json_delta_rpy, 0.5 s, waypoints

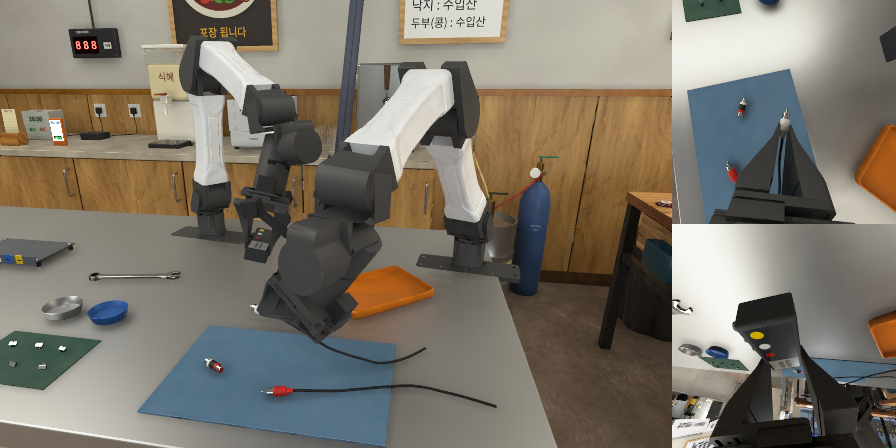R 265 -60 75, 49 -6 -87, -26 94 -21, 39. L 448 48 71, -10 -56 -82, -96 27 -7, 10. Camera 937 318 378, -90 -31 -32, -32 95 -1

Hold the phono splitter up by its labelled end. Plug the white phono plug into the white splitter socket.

{"right": {"position": {"x": -0.1, "y": 30.5, "z": 18.0}, "rotation": {"roll": -13.2, "pitch": 5.9, "yaw": 27.6}, "grip": 0.39}, "left": {"position": {"x": -32.9, "y": 11.2, "z": 29.0}, "rotation": {"roll": -0.1, "pitch": -11.3, "yaw": -14.2}, "grip": 0.00}}
